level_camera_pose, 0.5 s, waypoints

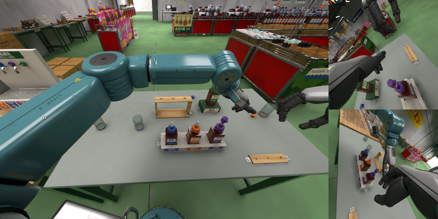R 379 248 205, 0 100 0, -68 0 73, 30, tips 15 24 124, 24 69 126, 6 69 126. L 253 319 299, 0 100 0, -92 0 -38, 0, tips 64 -96 79, 23 -82 106, 4 -87 113. Base. Head 12 45. Camera 1341, 0 70 71, 100 0 0
R595562301500600500432500573030t500500500i500500500m500500500 L563580325500600500408500462000t500500500i500500500m500500500 B500500500 E500500

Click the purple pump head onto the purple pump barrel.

R595562301500600500433500574030 L562582324500600504408501462000t500500501i499519487m501523485
